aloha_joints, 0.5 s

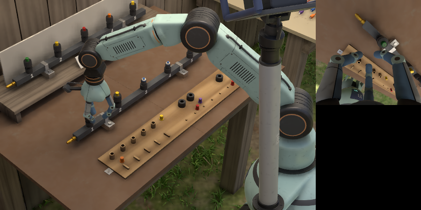R joints -29 38 73 -5 61 108, 515 287 928, 0 1 -100, 21 -98 0, 33, tips 0 -24 146, 22 11 146, -20 14 146. Torso joints 236. Base. Camera -495 1148 2109, 49 -57 -65, -75 -66 2
[-0.499, 0.657, 1.267, -0.088, 1.067, 1.893, 0.23, 0.000, -0.024, 0.146, 0.022, 0.011, 0.146, -0.020, 0.014, 0.146, 0.236, 0.000, 0.000, 0.000]

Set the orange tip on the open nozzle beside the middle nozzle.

[-0.603, 0.543, 1.670, -0.123, 0.796, 2.031, 0.24, 0.000, -0.024, 0.147, 0.022, 0.012, 0.146, -0.021, 0.013, 0.146, 0.236, 0.000, 0.000, 0.000]
